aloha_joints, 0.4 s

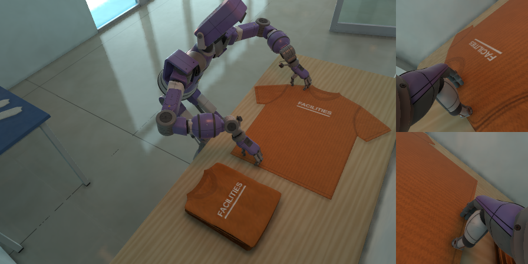R joints 102 71 -77 110 -126 58 -132, 552 -307 16, 0 0 -100, 100 0 0, 60, tips 15 9 124, 21 84 126, 4 84 125, -12 85 122. L joints 98 71 -73 111 54 -59 47, 549 307 16, 0 0 -100, -100 0 0, 60, tips 15 -9 124, 21 -84 125, 4 -85 125, -12 -85 122. Torso joints 314. Base. Camera 899 -1063 1134, -44 50 -74, 82 57 -10
[1.717, 1.247, -1.269, 1.939, 0.941, -1.024, 0.821, 0.62, 0.015, -0.009, 0.124, 0.021, -0.084, 0.125, 0.004, -0.085, 0.125, -0.012, -0.085, 0.122, 1.786, 1.245, -1.349, 1.929, -2.195, 1.004, -2.309, 0.62, 0.015, 0.009, 0.124, 0.021, 0.084, 0.126, 0.004, 0.084, 0.125, -0.012, 0.085, 0.122, 0.314, 0.000, 0.000, 0.000]

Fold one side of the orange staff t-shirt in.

[1.717, 1.246, -1.270, 1.937, 0.942, -1.024, 0.820, 0.56, 0.015, -0.015, 0.124, 0.021, -0.079, 0.125, 0.004, -0.080, 0.125, -0.012, -0.080, 0.122, 1.784, 1.243, -1.351, 1.925, -2.194, 1.002, -2.310, 0.57, 0.015, 0.014, 0.124, 0.021, 0.080, 0.126, 0.004, 0.079, 0.125, -0.012, 0.080, 0.122, 0.314, 0.000, 0.000, 0.000]
